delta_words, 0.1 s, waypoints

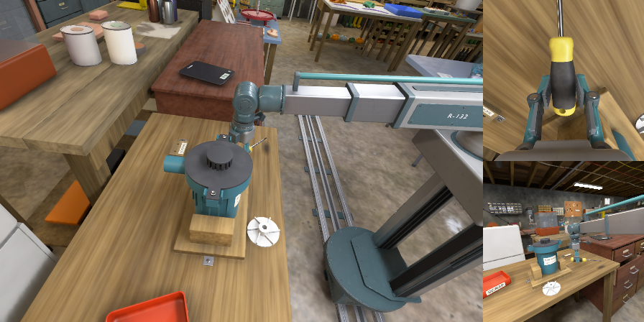R 52 546 608, 2 100 7, 76 3 -64, 35. Base. Camera 607, 8 69 72, 99 -11 0

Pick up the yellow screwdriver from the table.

R up 29 away 10 cw 24 tipleft 2 close 9 B500500500
